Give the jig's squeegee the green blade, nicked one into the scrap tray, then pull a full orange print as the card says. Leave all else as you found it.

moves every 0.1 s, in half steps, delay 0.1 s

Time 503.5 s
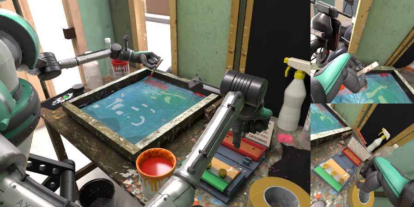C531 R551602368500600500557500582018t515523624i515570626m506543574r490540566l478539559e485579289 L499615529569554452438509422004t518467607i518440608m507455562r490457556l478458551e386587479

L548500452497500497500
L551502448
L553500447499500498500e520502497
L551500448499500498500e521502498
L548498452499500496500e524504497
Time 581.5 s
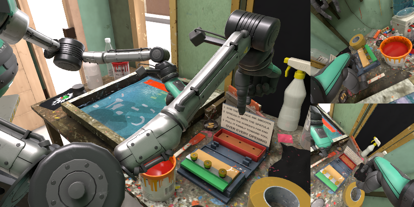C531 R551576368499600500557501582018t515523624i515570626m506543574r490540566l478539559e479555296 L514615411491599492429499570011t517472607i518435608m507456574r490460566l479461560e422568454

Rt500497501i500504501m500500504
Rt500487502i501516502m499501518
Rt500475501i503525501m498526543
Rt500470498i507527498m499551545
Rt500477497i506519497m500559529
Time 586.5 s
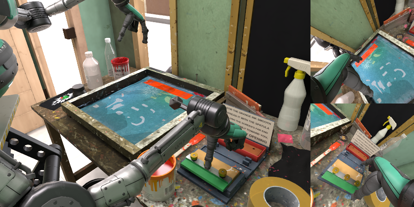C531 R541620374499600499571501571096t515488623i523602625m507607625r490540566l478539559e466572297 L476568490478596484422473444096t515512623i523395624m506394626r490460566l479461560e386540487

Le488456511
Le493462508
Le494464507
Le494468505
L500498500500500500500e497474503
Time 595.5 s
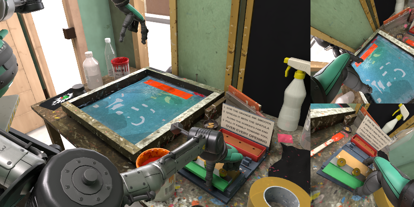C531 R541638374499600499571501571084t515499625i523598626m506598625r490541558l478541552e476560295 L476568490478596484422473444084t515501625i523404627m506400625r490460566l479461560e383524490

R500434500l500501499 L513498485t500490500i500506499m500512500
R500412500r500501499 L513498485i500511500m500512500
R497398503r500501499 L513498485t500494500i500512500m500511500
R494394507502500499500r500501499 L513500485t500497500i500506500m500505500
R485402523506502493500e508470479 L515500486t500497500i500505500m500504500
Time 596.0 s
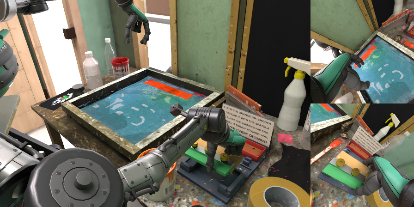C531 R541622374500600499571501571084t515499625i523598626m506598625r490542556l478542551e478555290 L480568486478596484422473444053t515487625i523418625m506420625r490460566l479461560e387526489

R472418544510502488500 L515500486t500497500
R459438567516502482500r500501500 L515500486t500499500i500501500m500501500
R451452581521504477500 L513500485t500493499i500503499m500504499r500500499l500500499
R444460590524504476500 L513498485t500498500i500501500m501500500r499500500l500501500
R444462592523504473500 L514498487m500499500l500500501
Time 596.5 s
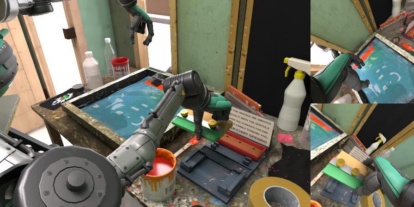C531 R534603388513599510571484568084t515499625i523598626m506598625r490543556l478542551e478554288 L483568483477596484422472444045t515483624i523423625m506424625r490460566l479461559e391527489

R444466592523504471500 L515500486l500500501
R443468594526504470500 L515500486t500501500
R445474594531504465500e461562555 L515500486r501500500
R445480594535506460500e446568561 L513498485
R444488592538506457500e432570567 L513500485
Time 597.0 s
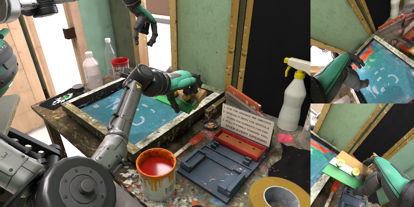C531 R520594413539587530565451559084t515499625i523598626m506598625r490543556l478542551e471568300 L488568479478596484422473444044t515483624i523424625m506423625r490460566l479461560e396529488

R442492591538506455500e430560575 L513498485
R442496591539508453500e448534585 L515498486
R441496595539508451500e464514600 L515500486
R443494594539506453500m500471497e473496613 L514500487
R446496590536504456500e480476625 L512500487
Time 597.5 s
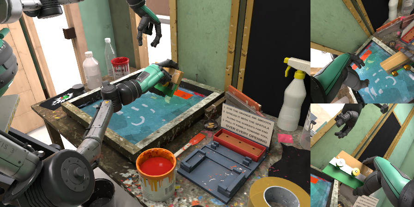C531 R507591439570551551539414532084t515499625i523598626m506598625r490543556l478542551e456580322 L491568475478596484422473444044t515483624i523424625m506423625r490460566l479461560e400530487

R455492574532502463500e477464620 L510498488
R466492552523502473500e470466600 L507500490
R481496530513502485500e477476564
Re490488528 L501498496
R500500500
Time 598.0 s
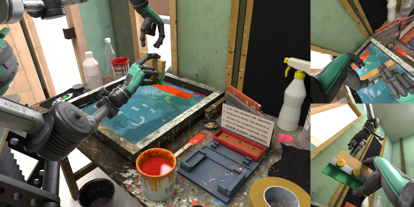C531 R496589456581515557512401509084t515499625i524598626m507598625r490543556l478542551e450572349 L494568473477596484422472444044t515483624i523424625m506423625r490460566l479461560e404530486

hold
hold
hold
Rt506559488
hold
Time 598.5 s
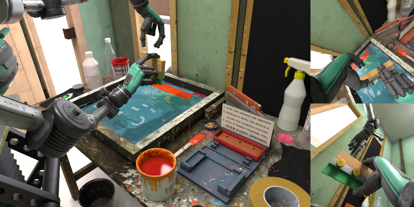C531 R497589456581515557512401509084t514499625i524598626m507598625r490543556l478542551e449572349 L494568473477596484422472444044t515483624i523424625m506423625r490460566l479461560e404530486

hold
hold
hold
hold
hold
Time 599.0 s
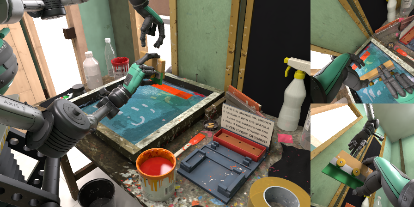C531 R497589456581515557512401509084t515499625i524598626m507598625r490543556l478542551e449572349 L494568473477596484422472444044t515483624i523424625m506423625r490460566l479461560e404530486

L500504494t500498500i500502500m500502500
L501512488500502500500i500501500m500501500l500500499
L506524481502504501500t501491499i500504499m500504499r500500498l500500498
L504532478502504501500t500499500i500501500m500501500r499500500l501500500
L502538480t500493499i500504500m500504500r500500499l500500499
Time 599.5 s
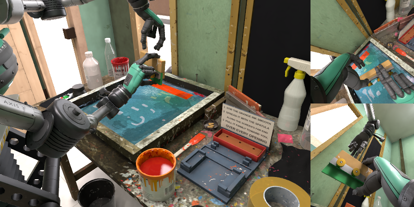C531 R497589456581515557512401509084t515499625i524598626m507598625r490543556l478542551e449572349 L494571471477596485421473445039t515480624i523425625m506425625r490460566l478461559e404531486

L496538486500502500500t499501501i500501501m500501501r500500501l500500501
Rt506559488 L492536491t500496500i500502500m500502500
Ri497467500 L492534493t500503500i500499500m500499500
L493526496m501500500
L495516496t500503500m500499500
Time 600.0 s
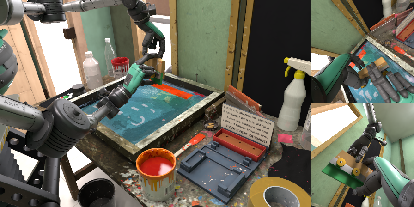C531 R497589456581515557512401509084t515499625i524598626m507598625r490543556l478542551e449572349 L494581467477596486420472446033t515476624i523428625m506428625r490460566l478461560e403535485

L497506497
Li500501500
hold
Lm500501500
Lm500501500
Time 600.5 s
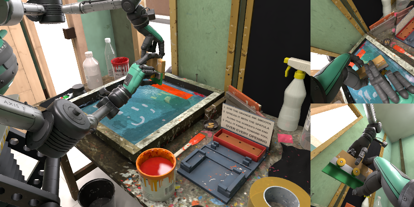C531 R497589456581515557512401509084t516499625i523598626m506598625r490543556l478542551e449572349 L493583467477596486420473446036t515479624i523428625m506427625r490460566l478461560e403535485

L500500500t500495500i500505500m500505500
hold
L499502498i500505500m500505500
Lt500496500i500505500m500505500
L498502499i500505500m500505500
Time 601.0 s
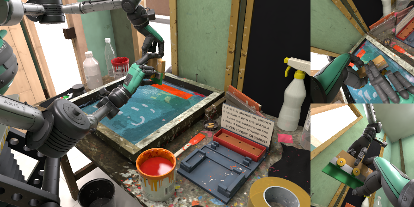C531 R497589456581515557512401509084t516499625i523598626m506598625r490543556l478542551e449572349 L493583467477596486420473446027t515474624i523433625m506432625r490460566l478461560e403535485

Rt505559488 Lt500496500i500505500m500505500
L498502499t500496500i500505500m500505500
Lt500496500i500500499m500505500
L499502498t499500500i500502500m500501500
L499502498t502479492i498512496m500509495r500500498l500500498
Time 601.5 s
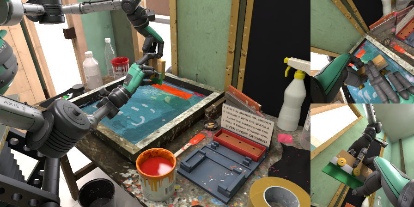C531 R496589456581515557512401509084t516498625i523598626m506597625r490543556l478542551e449572349 L493584467477596486420473446017t515470625i524438626m506439626r490460566l478461560e402535485

R500496500 Lt505461480i497522491m499518489r500500497l501500497
Ri498468500 Lt507452470i495527487m498524486r500500497
Rt505559488 Li495526487r500500497l501499497
Lt507453470i493527487m498524486r500500497
Lr500500497l500500498
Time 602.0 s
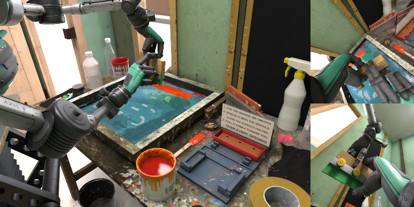C531 R497589456581516557512401510084t515498625i523597626m506597625r490543556l478542551e450572349 L493584467477596486421473446012t515467624i525440625m507440624r490460563l479461556e402535485

Rt502531500i499484502m500486500 L498500499r500500497l500500498
R498496499t500501500i500500501m500500501
Rt500499500i500501500m500501500 Lr500499497l500499498
R497498497t500500501i500502500m500502500
Rt501501501i500502500m500503500
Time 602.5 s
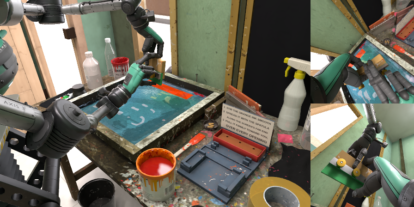C531 R496589456581516557513401509089t515494624i523599626m507598626r490543556l478542551e449572349 L493584467477596486420473446012t515467623i524439625m505440624r490459558l479460553e402535485

Rt501501501i500503500m500503500 Lt508454471i495528486r499499499l500499499
Rt500496499i500504499m500507500r500498503l500499503
Rt500495499i500504499r500499503
Rt500496499i500504499r500498506l501498506 Lr500499499l500499499
Rt500498499m500501499l500499503
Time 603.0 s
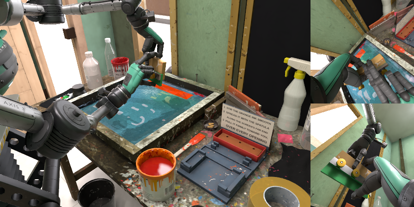C531 R496589456581515557513401509096t515489623i523604625m507605626r490542558l478541553e449572349 L493584467477596486420473446012t515467623i523439625m505440624r490458557l478459552e402536485

R495498494t500501500l500500503
R486496490r500500502l500500502
R473494479r500500502
R457492469r500500502
R457494462498498506500r500500502l501500501 L498500506
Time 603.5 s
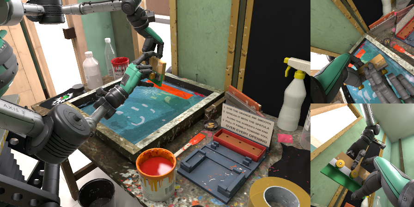C531 R493588454581516557513401509096t515488623i523606624m507606625r490541564l478540558e450574345 L493584467477596486420473446012t515467623i523439625m505440624r490457556l478458551e402536485

R466498461494494515500 L498504520503498497500
R487504461486490527500 L498514543504496493500
R508514461477486541500l500499501 L497524566507496490500
R523520463472482552500r500499501e526506418 L496530584510494488500
R531522465471480556500e532496428 L495534594510492486500
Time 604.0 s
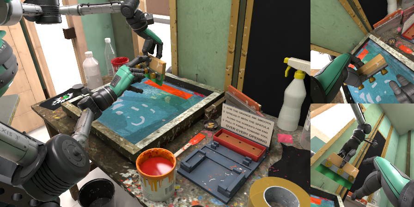C531 R487590444572537559531407520096t515488623i523606624m507606625r490541566l479540559e453580327 L493588475481597488420478444012t516467623i523439625m505440624r490457556l478458551e398535486

R532522468470480558500e538484440 L494536596511492484500e469490507
R532524468470480558500e550470450 L494538596511494484500
R532524468470478560500e564452460 L496534597513494485500
R535528467470478560500e572438469 L494536596512492487500
R535530467468480559500e575426480 L494536596511492484500
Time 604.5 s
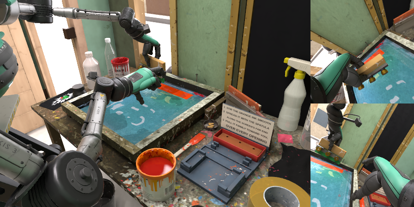C531 R495598435531580552565442550096t515488623i523606624m507606625r490540566l478539560e465575312 L492598501494600498422494437012t516467623i523439625m505440624r490457556l478458551e391534488

R535534467467480561500e567426493 L494538598511492484500
R532538470471482556500e543448504 L494538596511492484500
R526548474476484547500e523470515 L496536597513492485500t506454471i495529485m500524487r500499500
R516562482484488533500e508488521 L496534593513492485500
R509576490490494518500 L495534586510494486500
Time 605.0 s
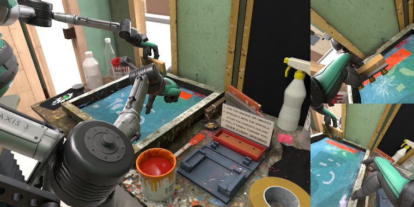C531 R502609426481594530571492570096t515488623i523606624m507606625r490540566l478539560e478560311 L491608527506599508427510432012t515467623i524439625m505440625r490457556l478458551e390537487

R503578497496498507500 L496528570508494488500
R499572498 L498518549507496492500
R498552499 L500506527
R499532498 L499500510502498499500
R498514499
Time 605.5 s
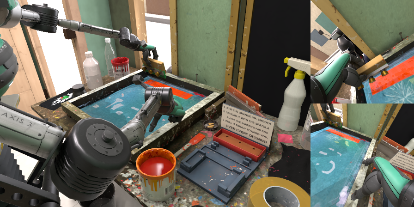C531 R503627425472593525570501572096t515488623i523606624m507606625r490540566l478539560e475563316 L490615544514598515431520430012t514467623i524440625m505440625r490457556l478458551e395542485

hold
L501496498
hold
hold
hold
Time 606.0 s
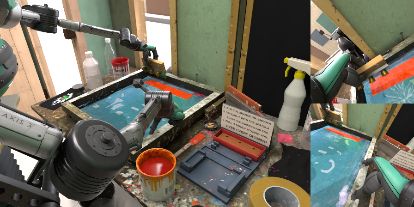C531 R503628425473593525570501572096t515488623i523606624m507606625r490540566l478539560e475564316 L490615544514598515432521430012t514467623i524440625m505440625r490457556l478458551e395542485

hold
L501492498
hold
hold
Lt508454471m499525485
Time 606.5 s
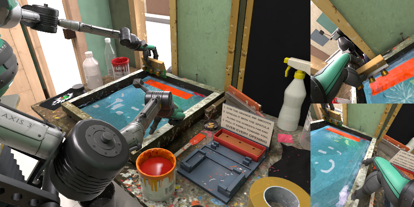C531 R503628425473593525570501572096t515488623i523606624m507606625r490540566l478539560e475564316 L490615544514598515432521430012t514467623i524440625m505440625r490457556l478458551e395542485

hold
hold
hold
hold
hold
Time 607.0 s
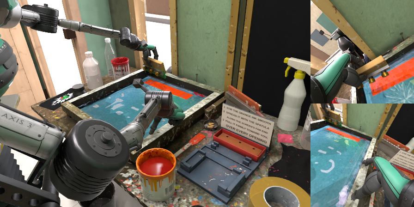C531 R503628425473593525570501572096t515488623i523606624m507606625r490540566l478539560e475564316 L490615544514598515432521430012t514467623i525441625m508439625r490457556l478458551e395542485

hold
hold
hold
Lt509454471
hold
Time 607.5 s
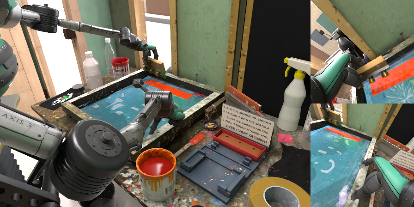C531 R503628425473593525570501572096t515488623i523606624m507606625r490540566l478539560e475564316 L490615544514598515432521430012t514467623i525441625m508439625r490457556l478458551e395542485

hold
hold
hold
hold
hold
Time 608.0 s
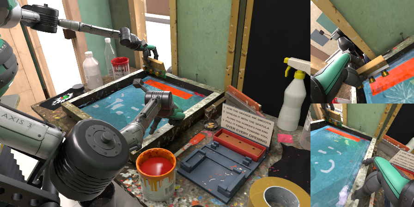C531 R503628425473593525570501572096t515488623i523606624m507606625r490540566l478539560e475564316 L490615544514598515432521430012t515467623i525440625m508440625r490457556l478458551e395542485

hold
Lt510454471m497525485
hold
hold
hold
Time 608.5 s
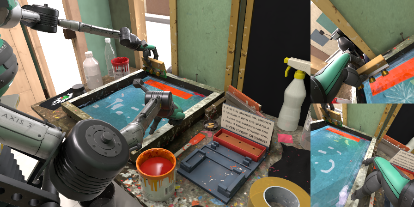C531 R503628425473593525570501572096t515488623i523606624m507606625r490540566l478539560e475564316 L490615544514598515432521430012t516467624i525440625m506440625r490457556l478458551e395542485

hold
hold
R501506498
R500514500
R498518499
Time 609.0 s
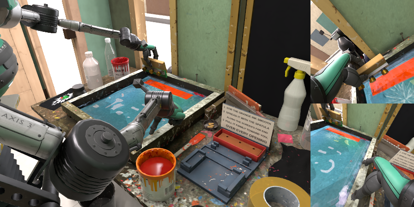C531 R503629425473593525570501572096t515488623i523606624m507606625r490540566l478539560e475564316 L490615544514598515432521430012t517467624i524440625m506441625r490457556l478458551e395542485

R499522498
R497520497m499501501
hold
Rm497502502
Rm497502502
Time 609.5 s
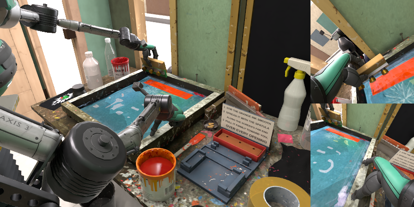C531 R503630425475593527570498572096t515488623i523606624m508605624r490540566l478539560e474565316 L490614544514598515432521430012t517467624i524440625m506441625r490457556l478458551e395542485

Rm497503502
R497518497494500507500m496503501
Rm496504501
L505510506501500496500
R497518497 L510524509500502494500
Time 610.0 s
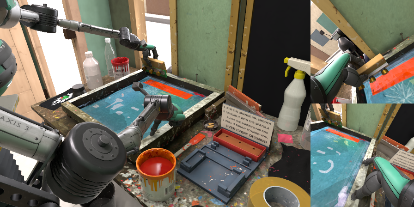C531 R503630425475593528570498571096t515488623i523606624m507605625r490540566l478539560e474565316 L490614544514598515432521430012t517467624i524440625m506441625r490457556l478458551e395542485

R497516497 L512534510500502492500
Rm496505500 L514532510503502490500
L510522507t507453471i494529485m499523487
R499516498 L505510504501500496500
hold
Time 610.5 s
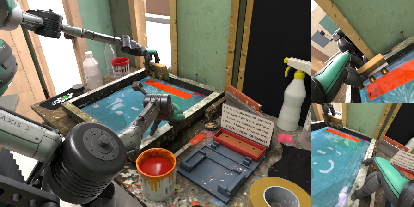C531 R503630425475593527570498571096t515488623i523606624m506605626r490540566l478539560e474565316 L492621546521596517432526431012t517467624i524440625m506441625r490457556l478458551e399547482

R499514498
Rm497505500
hold
hold
hold
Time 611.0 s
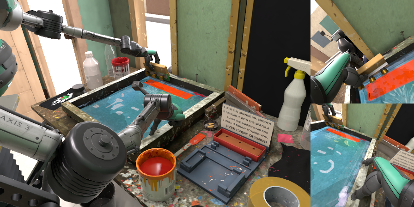C531 R503630425474593527570498572096t515488623i523606624m506607625r490540566l478539560e474565316 L492622546522596517433527431012t516467624i524440625m506441625r490457556l478458551e399547482

L503500503
hold
hold
hold
Lt506454471m499523486
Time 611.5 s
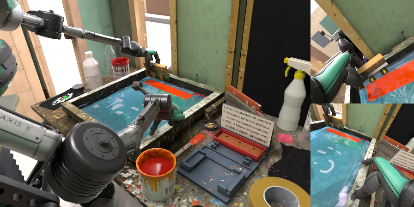C531 R503630425474593527570499572096t515488623i523606624m506607625r490540566l478539560e474565316 L493622546522596517433527431012t516467624i524440625m506441625r490457556l478458551e400547482

hold
Rm498503500
hold
hold
hold
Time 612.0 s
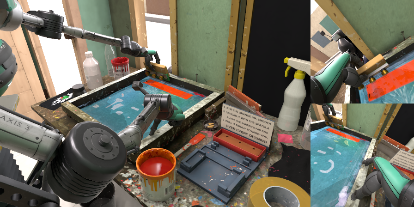C531 R503630425474593527570499572096t515488623i523606624m506607625r490540566l478539560e474565316 L493622546522596517433527431012t516467624i524440625m507441625r490457556l478458551e400547482

hold
hold
Rm498503501
hold
hold
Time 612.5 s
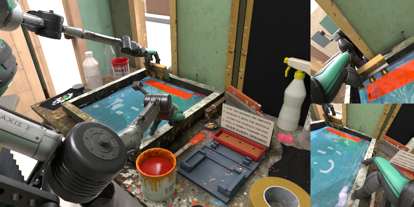C531 R503630425474593527570499572096t515488623i523606624m506607625r490540566l478539560e474565316 L493622546522596517433527431012t516467624i524440625m507441625r490457556l478458551e400547482

hold
hold
hold
hold
hold
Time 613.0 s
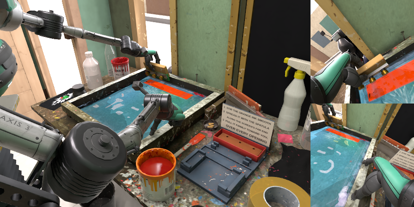C531 R503629425474593527570498571096t515488623i523606624m506606626r490540566l478539560e474565316 L493622546522596517433527431012t516467624i524440625m507441625r490457556l478458551e400547482

hold
hold
Rm497503500
hold
hold
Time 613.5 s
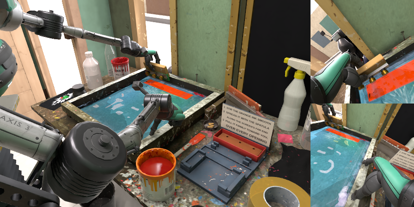C531 R503629425474593527570498571096t515488623i523606624m506606626r490540566l478539560e474565316 L493622546522596517433527431012t516467624i524440625m507441625r490457556l478458551e400547482

hold
Rm498503500
hold
hold
hold
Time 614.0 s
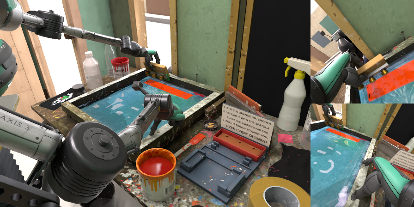C531 R503630425474593527570499571096t515488623i523606624m506607625r490540566l478539560e474565316 L493622546522596517433527431012t516467624i524440625m507441625r490457556l478458551e400547482

hold
hold
hold
hold
hold
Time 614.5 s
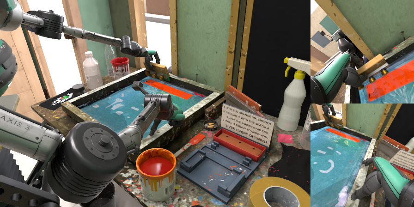C531 R503630425474593527570499571096t515488623i523606624m506607625r490540566l478539560e474565316 L493622546522596517433527431012t516467624i524440625m507441625r490457556l478458551e400547482

Rm497502500
hold
hold
hold
hold
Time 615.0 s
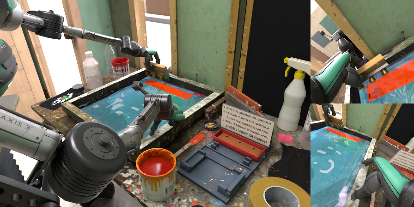C531 R503630425474593527570499572096t515488623i523606624m506607625r490540566l478539560e474565316 L493622546522596517433527431012t516467624i524440625m507441625r490457556l478458551e400547482

hold
hold
hold
hold
Rm497502501
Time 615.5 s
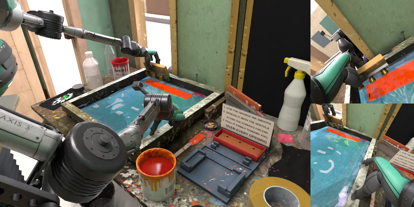C531 R503630425474593527570499572096t515488623i523606624m506607625r490540566l478539560e474565316 L493622546522596517433527431012t516467624i524440625m507441625r490457556l478458551e400547482

hold
L502500501
L502512501
L502530501
L502538501
